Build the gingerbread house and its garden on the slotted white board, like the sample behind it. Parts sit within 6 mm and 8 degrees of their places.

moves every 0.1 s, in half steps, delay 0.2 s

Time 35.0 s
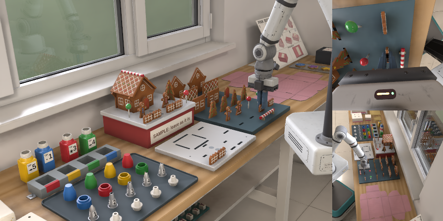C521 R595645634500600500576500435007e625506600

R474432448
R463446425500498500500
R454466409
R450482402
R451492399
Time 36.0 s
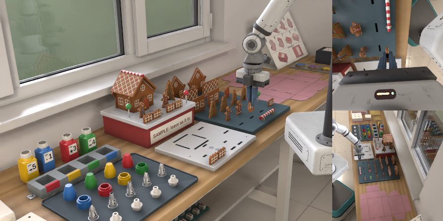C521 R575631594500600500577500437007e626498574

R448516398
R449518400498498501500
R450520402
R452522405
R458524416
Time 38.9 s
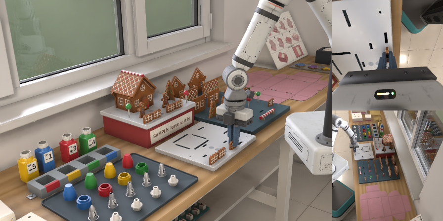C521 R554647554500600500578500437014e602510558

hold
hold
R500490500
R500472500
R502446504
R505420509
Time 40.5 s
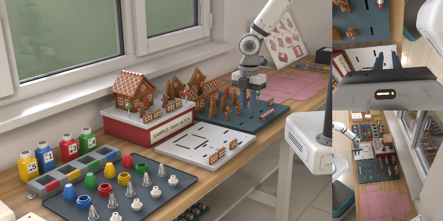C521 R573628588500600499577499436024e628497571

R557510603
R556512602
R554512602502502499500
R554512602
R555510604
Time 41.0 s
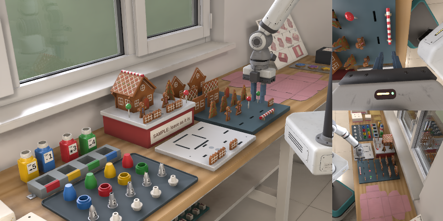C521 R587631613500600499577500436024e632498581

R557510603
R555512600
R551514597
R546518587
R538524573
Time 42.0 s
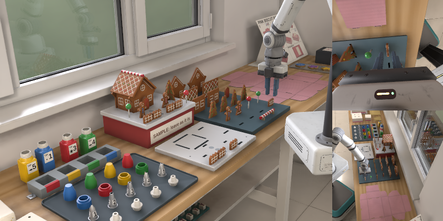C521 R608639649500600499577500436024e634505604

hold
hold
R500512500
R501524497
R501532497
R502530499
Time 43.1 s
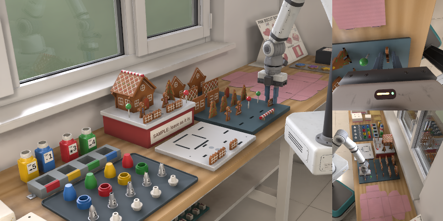C521 R608647649500600500577500436024e630508609

hold
R500500500501502502483
hold
R500500500500500500500
hold
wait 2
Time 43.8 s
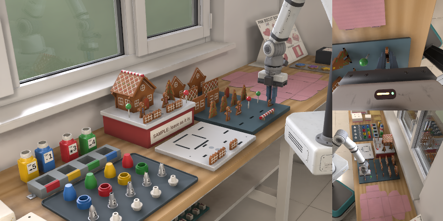C521 R608647649500600500576500435007e630508609

R500490500
R500472500
R493454488
R484440468
R471444443
R458464420
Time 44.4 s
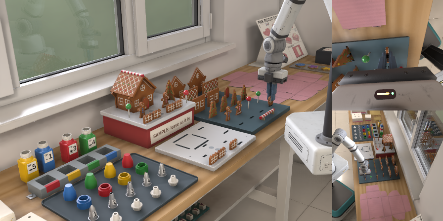C521 R607641648500600500576500435007e633504602

R450484406
R448494401
R448496401500498500500
R448498401
R448496401
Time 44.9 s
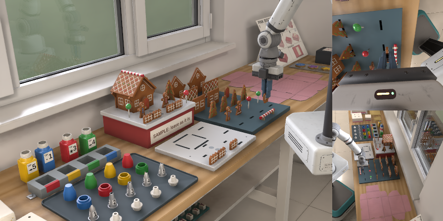C521 R596634626500600500576500435007e632499587

R448496401
R448496401498498501500
R448498401
R448498401
R447498399
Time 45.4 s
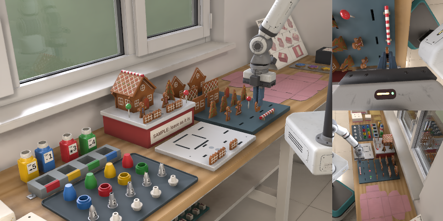C521 R582633602500600501577500437007e628498576

R447498399
R448498401
R449500403498498501500
R451508408
R459522422
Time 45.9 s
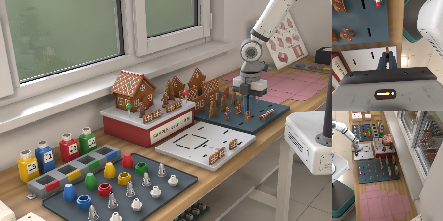C521 R569632577500600501578500437007e622499567

R470538446
R484542470
R493536488
R498524496
hold
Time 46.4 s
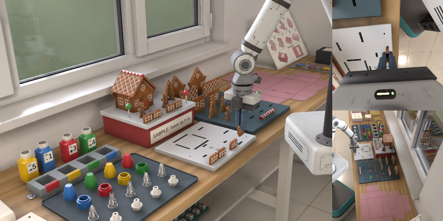C521 R561639563500600500578500437007e611504562

hold
hold
R499504498
R499510498
R501514497
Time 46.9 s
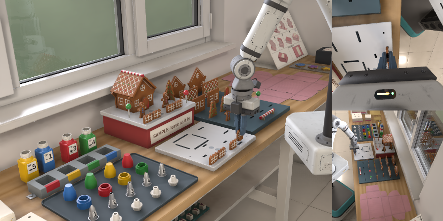C521 R561642563500600500578500437007e609505562

R502514499
R500516500
R500516500
R500514500
R500510500
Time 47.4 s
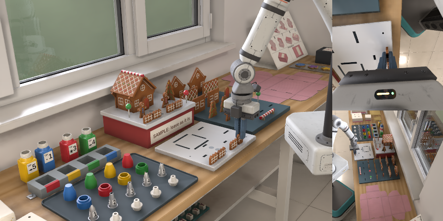C521 R561646562500600500578500437007e606507562

hold
hold
hold
R500500500500500500517
hold
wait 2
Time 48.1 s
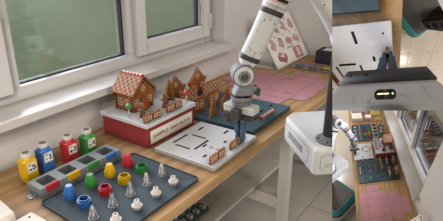C521 R561647562500600500578500437007e605507562

hold
hold
R500496500
R500480500
R501460502
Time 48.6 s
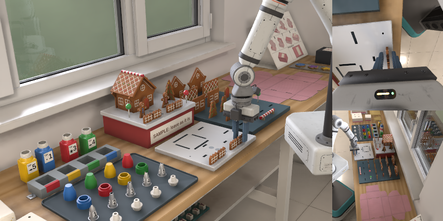C521 R561647562500600500578500437024e605507562

R499432507
R499412519
R496410546500502500500
R494422572
R490450594
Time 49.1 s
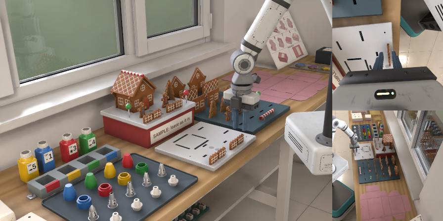C521 R561632565500600500578500437024e619500564

R491476608
R492502614500502500500
R492514614
R492522610502502499500
R491526603
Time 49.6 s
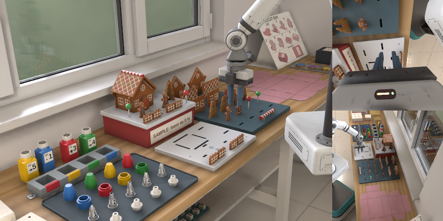C521 R559624590500600499577500436024e621500574

R491528587
R494530567
R497528540
R499526519
hold
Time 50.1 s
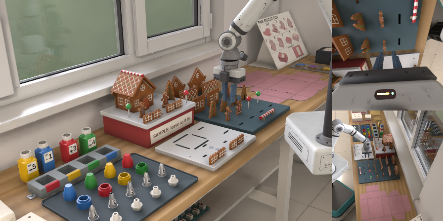C521 R557631612500600500577500436024e614505584

R500506500
hold
R500500500
R500502500
R502512499500502500500
R502526499
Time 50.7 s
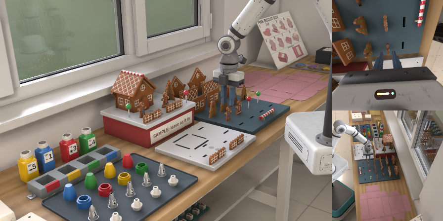C521 R557633613500600500577500436024e612506585

R502534499
R500534500
R500524500
R500514500
hold
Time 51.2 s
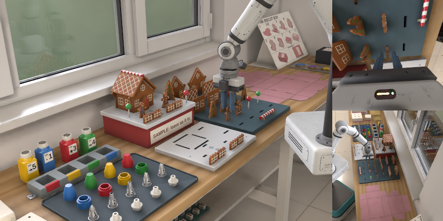C521 R557640613500600500576500435024e608509587

hold
hold
R500500500498500501483
hold
hold
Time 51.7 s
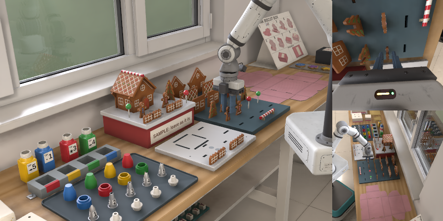C521 R557641613500600500576500435024e608509588

hold
hold
hold
R500490500
R499472498
R497450490
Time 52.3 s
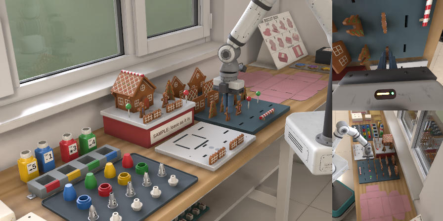C521 R558641613500600499576500435007e608509588

R490432474
R481430449
R470444425502498499500
R464466406
R459482397
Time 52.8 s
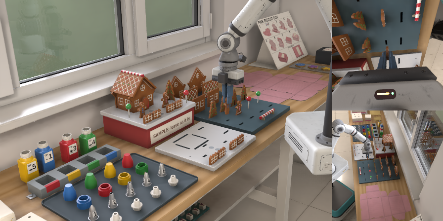C521 R555627606500600499576500435007e615503579

R461496396
R459504397
R459512397498498501500
R458514395
R461516396
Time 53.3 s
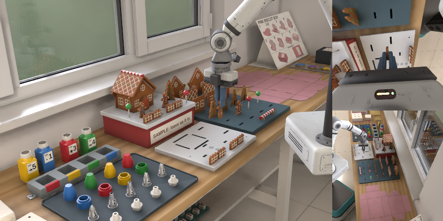C521 R544625581500600500577500436007e611504569

R461518396
R463520399500498500500
R463522404
R467524415
R474526432
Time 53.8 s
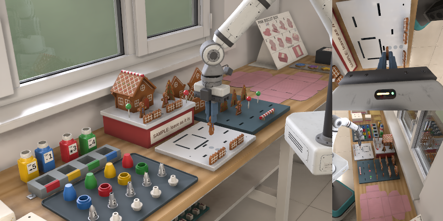C521 R534629555500600501578500437007e602510558

R484524454
R491524475
R497518490
R498510496
R500502500
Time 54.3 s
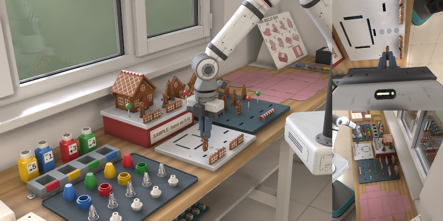C521 R529635542500600501578500437007e596514552

hold
hold
hold
R500502500499500498500
R499506498
R499512498
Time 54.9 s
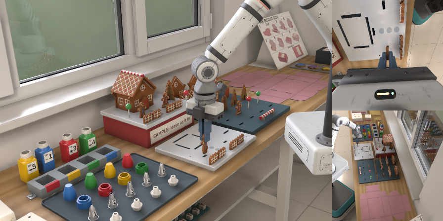C521 R529636542500600500578500437007e595515552

R502514499
R502516499
R500516500
R500514500
R500510500
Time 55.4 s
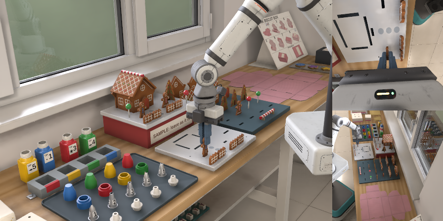C521 R529640541501600500578499437007e593516552

hold
R500502500
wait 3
R500500500500500500517
hold
hold
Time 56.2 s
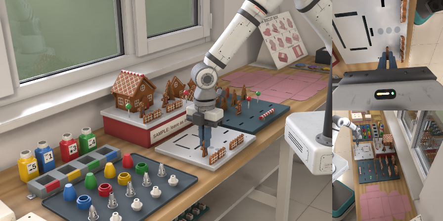C521 R529641541501600500578499437007e593517552

hold
hold
hold
R500490500
R500470500
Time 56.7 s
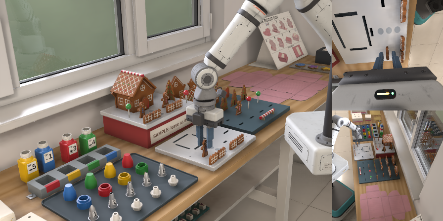C521 R529641541501600500578499437024e592517552

R502444504
R504420511
R511408528
R523408549
R533426573
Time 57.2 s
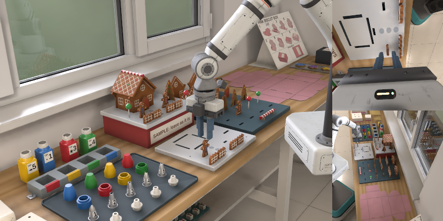C521 R529629543501600500578499437024e601510554

R540450590
R546474600
R548490604500502500500
R549500605
R549510605
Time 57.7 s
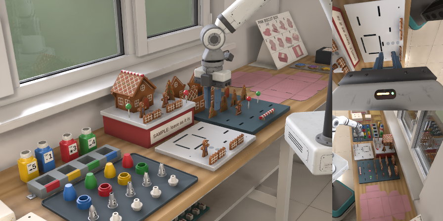C521 R539615563500600499578499437024e615502564

R548516604
R547520602
R547524602502502499500
R548526604
R548528604
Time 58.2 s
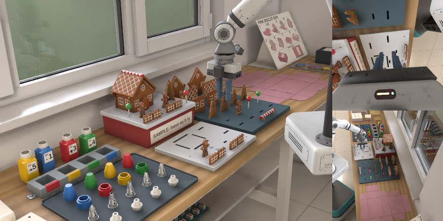C521 R552618589500600499577499437024e620500573

R547528602
R545530598
R543530595
R538530586
R532530571
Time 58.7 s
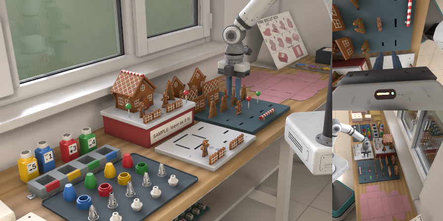C521 R564625614500600499577499436024e621502584

R524528551
R515526531
R508518514
R502510504500502500500
hold
